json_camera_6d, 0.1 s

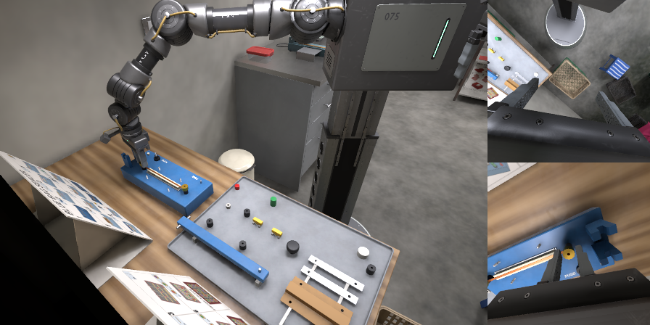R -367 -3 1002, 3 77 64, -69 -45 57, 27. L 541 -200 614, 2 77 64, 100 1 -5, 110. Camera 714, -2 -77 -64
{"right": {"position": [-0.367, -0.003, 1.002], "rotation": [-0.725, 0.453, -0.519, -0.688, -0.446, 0.572], "gripper": 0.027}, "left": {"position": [0.541, -0.200, 0.614], "rotation": [0.048, -0.636, 0.770, 0.999, 0.013, -0.052], "gripper": 0.110}}

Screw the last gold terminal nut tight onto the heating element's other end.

{"right": {"position": [-0.367, -0.003, 1.002], "rotation": [-0.233, 0.618, -0.751, -0.972, -0.128, 0.197], "gripper": 0.027}, "left": {"position": [0.541, -0.200, 0.614], "rotation": [0.047, -0.636, 0.770, 0.999, 0.012, -0.051], "gripper": 0.110}}
